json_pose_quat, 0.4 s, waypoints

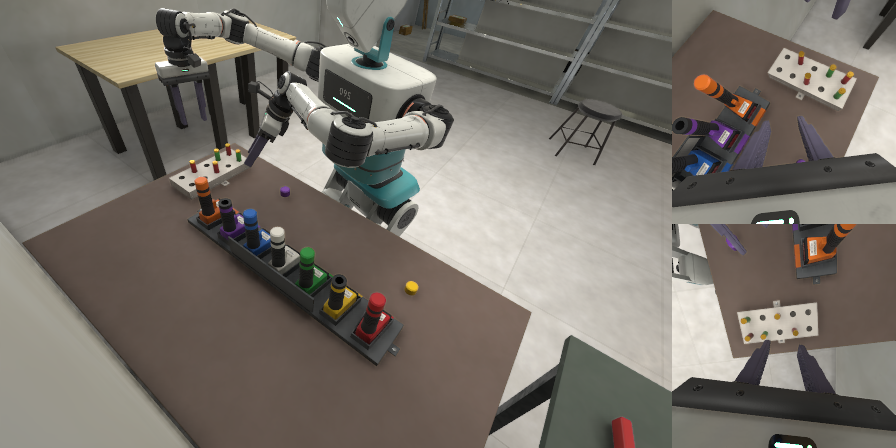R 480 -320 222, 0 0 -100, 100 -3 0, 51. L 394 -125 162, 38 -31 -87, -63 -77 0, 50. Base. Camera 779 674 747, -50 -51 -70, -77 63 9
{"right": {"position": [0.480, -0.320, 0.222], "rotation": [0.000, -0.716, -0.698, -0.001], "gripper": 0.051}, "left": {"position": [0.394, -0.125, 0.162], "rotation": [0.084, 0.911, -0.325, 0.238], "gripper": 0.050}, "base": [0.000, 0.000, 0.000]}

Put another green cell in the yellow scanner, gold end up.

{"left": {"position": [0.362, -0.270, 0.116], "rotation": [0.165, 0.824, -0.453, 0.297]}}
